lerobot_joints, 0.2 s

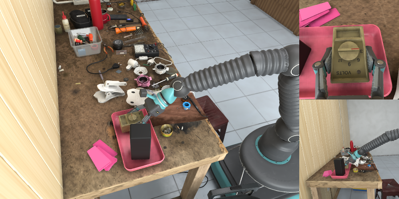R joints 19 20 98 57 18 113, 756 -173 43, 81 0 -59, 0 -100 0, 57. Torso joints 135. Camera 879 366 765, -23 -64 -73, -95 30 3
{"j1.pos": 18.7, "j2.pos": 19.7, "j3.pos": 98.1, "j4.pos": 57.3, "j5.pos": 17.8, "j6.pos": 112.8, "grip.pos": 60, "t1.pos": 135.1}

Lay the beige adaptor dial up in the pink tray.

{"j1.pos": 18.7, "j2.pos": 19.9, "j3.pos": 98.4, "j4.pos": 58.9, "j5.pos": 17.5, "j6.pos": 111.1, "grip.pos": 40, "t1.pos": 135.2}
